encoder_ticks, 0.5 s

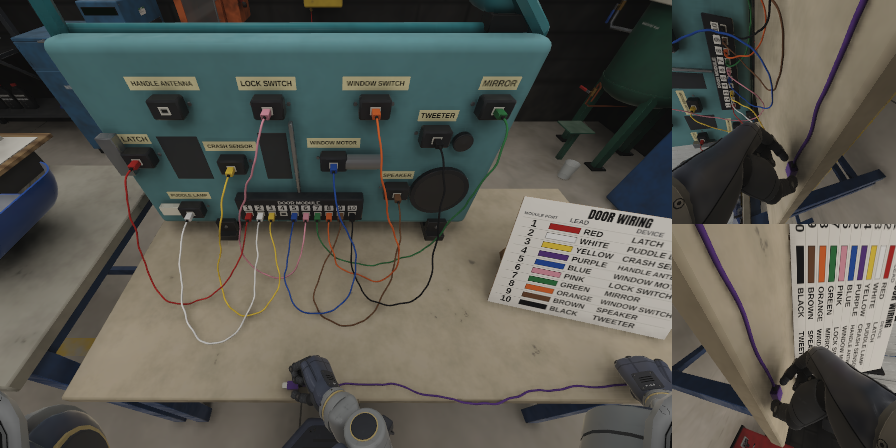R joints -52 -56 65 75 28 -7 -26, 251 -681 19, 2 -71 -71, 100 3 0, 13, tips 15 27 124, 15 66 125, 6 44 74, -10 40 66, -21 39 59. L joints 25 -30 -69 89 -85 -85 41, 250 86 18, -1 71 -70, -100 -2 0, 13, tips 15 -27 125, 15 -66 126, 6 -43 74, -10 -40 66, -21 -39 59. Torso joints 591. Base. Head 0 48. Camera 109 -2 710, 67 0 -74, 0 -100 0
1456,1408,2792,2903,2372,1970,1753,13,15,27,124,15,66,125,6,44,74,-10,40,66,-21,39,59,2331,1703,1265,3062,1082,1083,2518,13,15,-27,125,15,-66,126,6,-43,74,-10,-40,66,-21,-39,59,591,0,0,2048,2048,2594

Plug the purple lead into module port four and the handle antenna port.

1453,1415,2792,2893,2369,1975,1752,2,15,34,124,15,58,125,6,44,74,-10,40,66,-21,39,59,2333,1705,1265,3051,1085,1085,2528,0,16,-38,123,16,-55,124,6,-43,74,-10,-40,66,-21,-39,59,591,0,0,2048,2050,2594
